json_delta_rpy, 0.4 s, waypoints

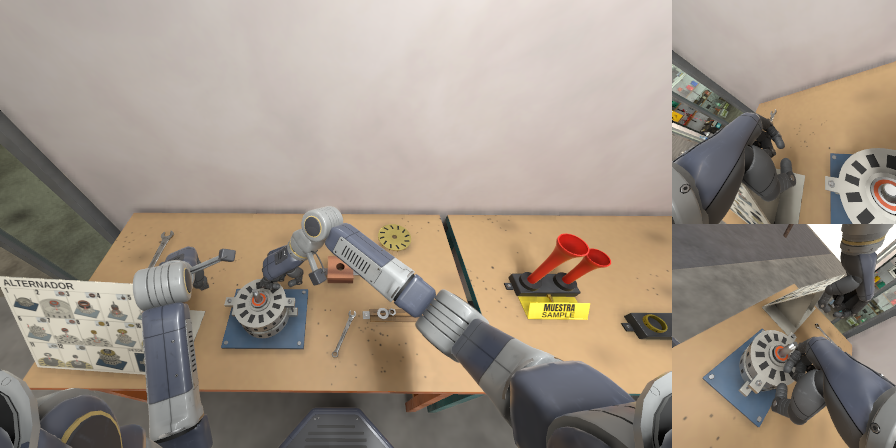R 431 134 176, -1 -2 -100, -19 98 -2, 9, tips 17 30 106, 18 63 108, 6 43 74, -10 40 66, -22 39 60. L 435 330 223, 10 3 -99, -85 -52 -10, 7, tips 17 -31 107, 18 -63 108, 6 -43 74, -10 -40 66, -22 -39 59. Base. Head 0 50. Camera 110 1 811, 64 0 -77, 0 -100 0

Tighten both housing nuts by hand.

{"right": {"position": {"x": 1.4, "y": -1.2, "z": -33.2}, "rotation": {"roll": 0.9, "pitch": 0.1, "yaw": 6.3}, "grip": 0.06, "thumb": {"thumb_x": 0.1, "thumb_y": 1.4, "thumb_z": 0.1}, "index": {"index_x": -0.5, "index_y": -0.4, "index_z": 0.2}, "middle": {"middle_x": 0.0, "middle_y": 0.1, "middle_z": -0.2}, "ring": {"ring_x": -0.2, "ring_y": -0.1, "ring_z": 0.0}, "little": {"little_x": 0.6, "little_y": 0.0, "little_z": 0.0}}, "left": {"position": {"x": -25.1, "y": -26.9, "z": -80.7}, "rotation": {"roll": -1.6, "pitch": 5.7, "yaw": 9.9}, "thumb": {"thumb_x": 0.2, "thumb_y": 0.4, "thumb_z": -0.5}, "index": {"index_x": 0.0, "index_y": -0.2, "index_z": -0.4}, "middle": {"middle_x": 0.0, "middle_y": 0.0, "middle_z": 0.1}, "ring": {"ring_x": 0.0, "ring_y": 0.0, "ring_z": -0.7}, "little": {"little_x": 0.2, "little_y": 0.0, "little_z": 0.1}}}
